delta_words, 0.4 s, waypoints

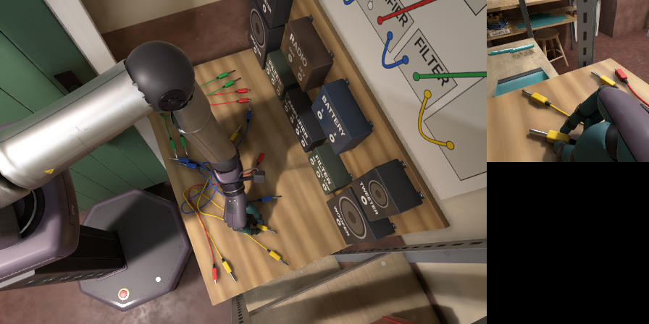R 75 878 91, 60 77 -22, -35 0 -94, 3, tips 16 34 124, 16 58 126, 6 45 63, -10 43 56, -22 42 51. Base. Camera 892, 4 95 30, 100 -4 0

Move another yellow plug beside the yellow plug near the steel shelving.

R right 1 tipaway 0 open 14t500490500i498510499m500498506r500497503l501497503 B500500500
